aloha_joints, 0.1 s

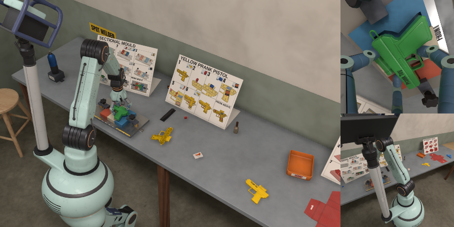R joints -21 25 115 -5 32 -93, 387 159 60, -2 0 -100, -47 88 1, 65, tips 0 -40 146, 40 22 147, -32 18 146. Torso joints 254. Base. Camera -675 -955 1444, 59 42 -68, 58 -82 0
[-0.365, 0.444, 2.010, -0.090, 0.559, -1.619, 0.46, 0.000, -0.040, 0.146, 0.040, 0.022, 0.147, -0.032, 0.018, 0.146, 0.254, 0.000, 0.000, 0.000]

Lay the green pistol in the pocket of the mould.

[-0.365, 0.451, 2.010, -0.091, 0.553, -1.618, 0.35, 0.000, -0.034, 0.145, 0.026, 0.013, 0.144, -0.027, 0.019, 0.145, 0.254, 0.000, 0.000, 0.000]
